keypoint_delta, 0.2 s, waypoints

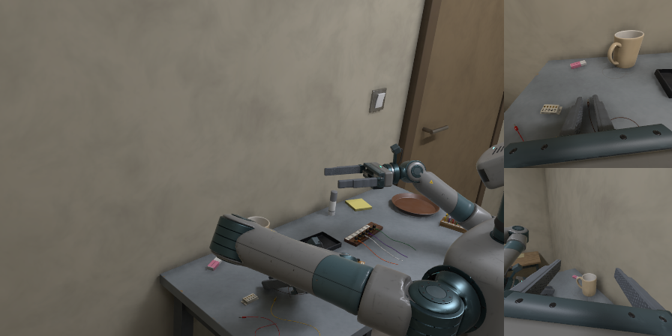R 305 661 1529, -98 7 -17, -16 14 98, 128. L 112 896 1288, -67 54 51, 61 0 80, 24. Camera 913, 3 39 92, 100 -7 0

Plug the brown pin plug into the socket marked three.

R500500500500501501500500501 L499502499487499482516499521
